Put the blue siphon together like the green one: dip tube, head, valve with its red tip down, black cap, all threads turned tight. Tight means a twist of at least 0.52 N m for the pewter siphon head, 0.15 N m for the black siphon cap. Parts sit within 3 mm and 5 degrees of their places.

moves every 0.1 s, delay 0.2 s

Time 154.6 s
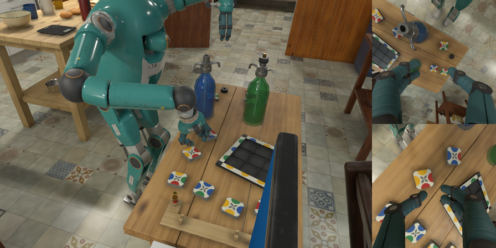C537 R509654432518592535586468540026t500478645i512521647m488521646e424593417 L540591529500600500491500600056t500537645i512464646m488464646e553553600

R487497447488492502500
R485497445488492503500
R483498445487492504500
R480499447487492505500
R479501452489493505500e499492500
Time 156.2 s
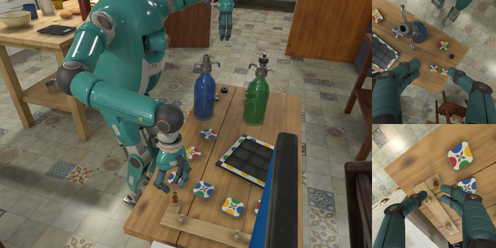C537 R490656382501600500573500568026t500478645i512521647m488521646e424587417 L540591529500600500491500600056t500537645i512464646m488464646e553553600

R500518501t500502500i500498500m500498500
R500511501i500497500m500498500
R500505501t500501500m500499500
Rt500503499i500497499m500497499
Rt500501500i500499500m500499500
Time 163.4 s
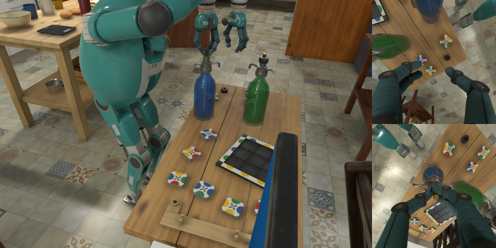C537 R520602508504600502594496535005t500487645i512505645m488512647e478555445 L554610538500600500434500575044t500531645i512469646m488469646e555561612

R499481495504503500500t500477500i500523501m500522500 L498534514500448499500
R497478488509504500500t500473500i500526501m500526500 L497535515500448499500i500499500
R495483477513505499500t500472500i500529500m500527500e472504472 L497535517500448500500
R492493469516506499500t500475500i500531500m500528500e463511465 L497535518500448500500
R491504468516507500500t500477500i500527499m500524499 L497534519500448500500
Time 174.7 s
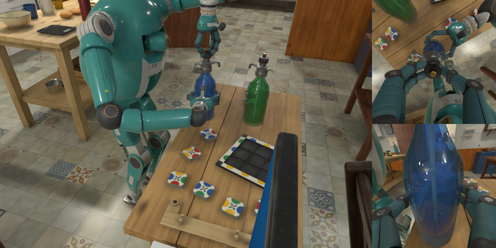C537 R520651508518516597598500482086t500449645i512553647m488552647e438630436 L522603508500600499416500446025t500521645i512478646m488479646e551558576

L501502502500558500500
L502502502501558500500
L502502501501559500500e500498501
L502502501501559501500e499494502
L502502501501556501500
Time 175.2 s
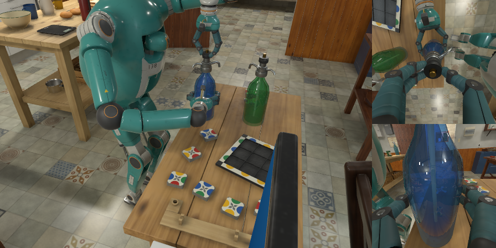C537 R520651508518516597598500482086t500449645i512553647m488552647e438630435 L522603508500600499414501550025t500521645i512478646m488479646e551561576

L502502501500548500500
L502502501500538500500t500481493i500515495m500515495
L502502501501523500500t500494498i500505499m500505499
L502502500501509500500t500501500i500499500m500499500
L501502500t500502500i500498500m500498500
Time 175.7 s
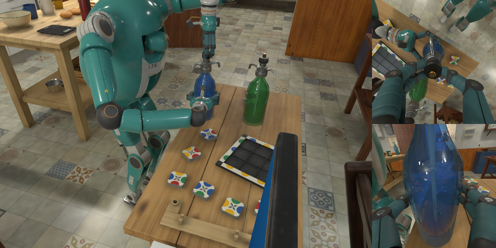C537 R520652508517516597598500482086t500449645i512553647m488552647e438630436 L522604508500600499490501600026t500521645i512478646m488479646e551561576

Lt500503500i500497500m500497500
Lt500504500i500496500m500496500
Lt500505500i500495500m500495500
hold
L500500500500493500500i500498500
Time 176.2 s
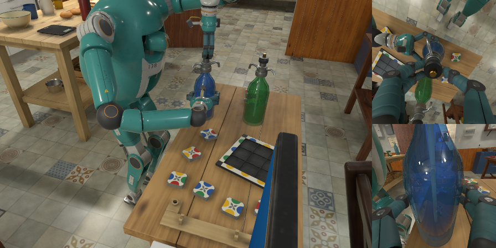C537 R520652508517516597598500483086t500449645i512553647m488552647e438630436 L522604508500600500498500600033t500525645i512474646m488476646e551562576

L500500501500480500500
L500500501500466500500
L499499501500455500500e499490504
L499500501500448500500
L499500501500446500500
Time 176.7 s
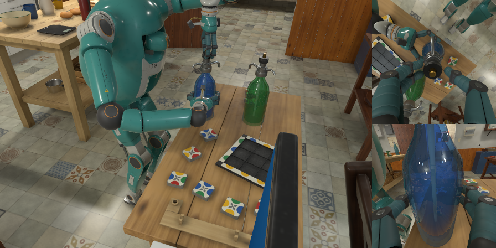C537 R520652508517516597598500482086t500449645i512553647m488552647e438630436 L522604509500600500470500595041t500529645i512471646m488472646e551561576

L499500501500447500500
L499500500500447500500
L499500500500446500500e497488502
L499500500500446500500
L499500500500447500500
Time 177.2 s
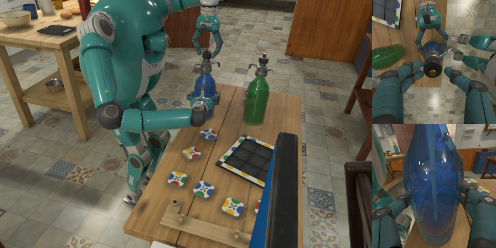C537 R520652508517516597598500482086t500449645i512553647m488552647e438630436 L522604509500600500403500526041t500529645i512471646m488472646e550556578

L499501499500447500500
L500500499500447499500
L500500499500446500500e496488501
L500500499500446500500
L500500499500446500500
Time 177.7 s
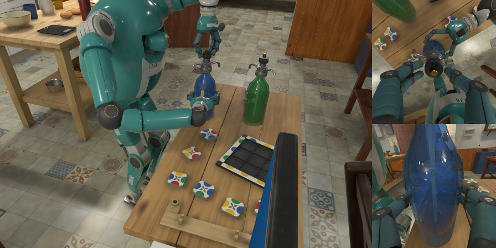C537 R520652508517516597598500482086t500449645i512553647m488552647e438630436 L521604509500600499427500431041t500529645i512471646m488472646e549550579

L500499499500446500500
L501500500501446500500e494486501
L501500500500447500500
L501500499500447500500
L501500500500447500500
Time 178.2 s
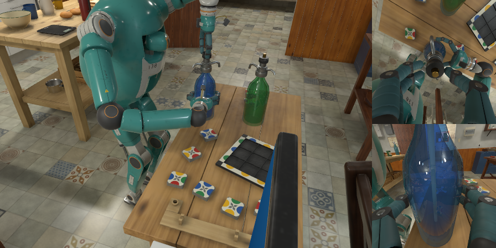C537 R520652508517516597598500482086t500449645i512553647m488552647e438630436 L522604508500600500521500402041t500529645i512471646m488472646e546543579

L501500500500446500500
L501500500501446500500
L501500500501446500500e491484500
L501500501500452499500t500496500i500504500m500504500
L501499501500461500500
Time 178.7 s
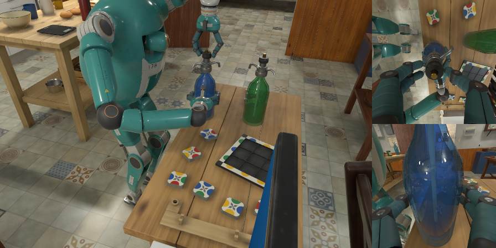C537 R520652508517516597598500482086t500449645i512553647m488552647e438630436 L522604508500600500594500467041t500529645i512471646m488472646e543537580

L501500500500473500500t500496500i500504500m500504500
L500500500500487500500t500496500i500504500m500504500
Lt500496500i500504500m500499500
Lt500496500i500504500m500499500
L501500500500508500500t500501500i500504500
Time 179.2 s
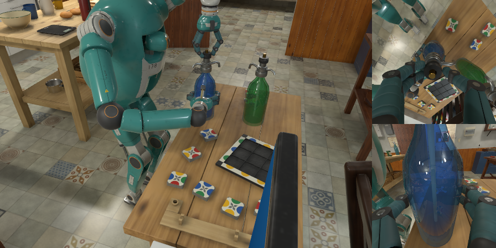C537 R520652508517516597598500482086t500449645i512553647m488552647e438631436 L522604508500600500596500528032t500525645i512475646m488475646e540532580

L500500500500521500500t500496499i500503499m500503499
L500500499500535500500t500486495i500510497m500511497
L500500499500547500500t500480493i500513496m500515496
L499500498500552500500t500484494i500510497m500511497
L499500498500554500500t500483493i500512496m500513496
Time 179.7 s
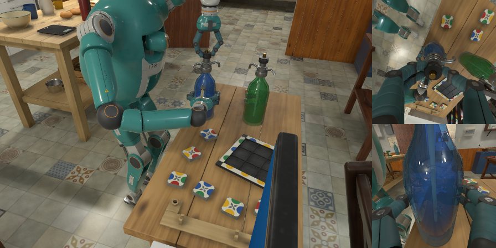C537 R520652508517516597598500482086t500449645i512553647m488552647e438631436 L523603508500600500600500499028t500523645i512479646m488476646e542534580

L499500499500554501500t500480492i500513496m500515496e506511500
L498500499500554501500t500478491i500515495m500517495
L498500499499555500500t500476489i500517494m500519494
L498500499500554500500
L498500500500554500500e504510498
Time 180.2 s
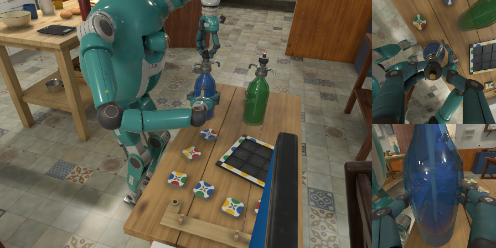C537 R520651508518516597598500482086t500449645i512553647m488552647e438631436 L523604508500600500552500415026t500521645i512480646m488477646e545541579

L497500500500554501500
L497500501500554500500
L498500501500554500500
L498500501500555500500e503509499
L498500501500554501500
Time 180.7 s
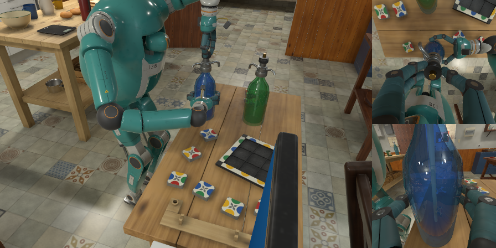C537 R520651508518516597598499482086t500449645i512553647m488552647e438631435 L522604508500600500454500411026t500521645i512480646m488477646e548548578

L498500502500554501500
L499500502500554500500
L500500502500554500500e502508499
L500500501500554501500
L500500501500554501500
